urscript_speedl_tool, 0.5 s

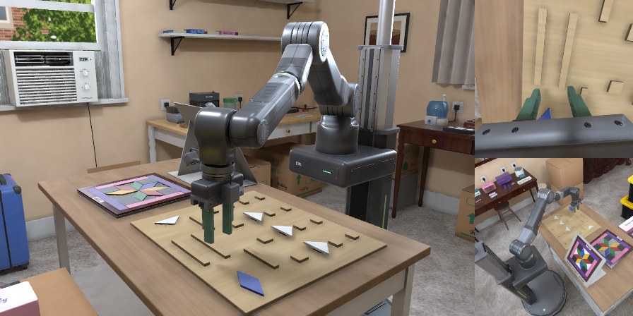R -38 358 771, 0 100 1, 64 -1 77, 45. Base. Camera 428, 0 25 97, 100 0 0

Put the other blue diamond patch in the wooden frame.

speedl(in_tool([-0.185, -0.056, 0.037, 0.00, 0.00, -0.06]), a=5)
rq_move(150)
set_base([0.000, 0.000, 0.000])
